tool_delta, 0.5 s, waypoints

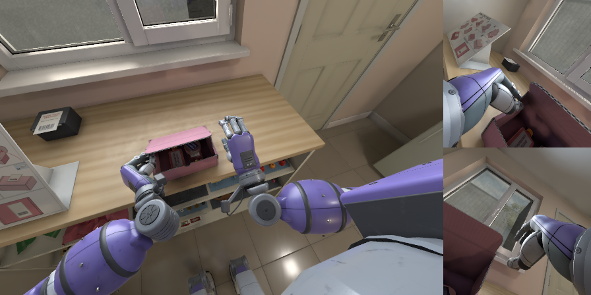R 7 341 300, -35 32 88, -7 -95 31, 44, tips 15 17 125, 21 76 125, 3 77 126, -13 77 122. L -225 411 265, 5 38 92, 99 8 -8, 0, tips 16 -37 125, 21 -52 126, 4 -51 125, -12 -48 121. Base. Head -18 54. Camera 1389, 0 81 59, 100 0 0

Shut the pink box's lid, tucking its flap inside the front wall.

R598496502499523486501t500500500i500501500m500500500r500500500 L497502503498498500500t500482494i499514494m501502499r500500500 B500500500
